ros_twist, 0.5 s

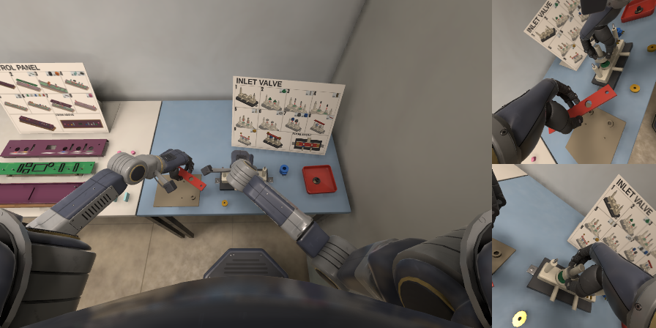R 451 38 105, 2 8 -100, 100 -3 2, 23, tips 15 27 124, 23 66 125, 6 64 125, -11 43 56, -22 42 51. L 419 218 143, 0 0 -100, -83 56 0, 22, tips 14 -26 124, 24 -63 125, 6 -63 125, -10 -43 56, -22 -42 51. Base. Head 0 62. Camera 97 2 817, 47 0 -88, 0 -100 0

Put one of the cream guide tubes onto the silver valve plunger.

right_twist: {linear: {x: 0.001, y: 0.002, z: -0.050}, angular: {x: 0.00, y: 0.00, z: 0.00}}
right_gripper: {position: 0.008}
right_thumb: {thumb_x: -0.003, thumb_y: -0.001, thumb_z: 0.002}
right_index: {index_x: 0.000, index_y: 0.000, index_z: 0.000}
right_middle: {middle_x: 0.000, middle_y: 0.000, middle_z: 0.000}
right_ring: {ring_x: 0.000, ring_y: 0.000, ring_z: 0.000}
right_little: {little_x: 0.000, little_y: 0.000, little_z: 0.000}
left_twist: {linear: {x: 0.000, y: 0.000, z: 0.000}, angular: {x: 0.00, y: 0.00, z: 0.00}}
left_gripper: {position: 0.008}
left_thumb: {thumb_x: 0.000, thumb_y: 0.000, thumb_z: 0.000}
left_index: {index_x: 0.000, index_y: 0.000, index_z: 0.000}
left_middle: {middle_x: 0.000, middle_y: 0.000, middle_z: 0.000}
left_ring: {ring_x: 0.000, ring_y: 0.000, ring_z: 0.000}
left_little: {little_x: 0.000, little_y: 0.000, little_z: 0.000}
cmd_vel: {linear: {x: 0.000, y: 0.000}, angular: {z: 0.000}}
head: {pan: 0.00, tilt: 0.00}
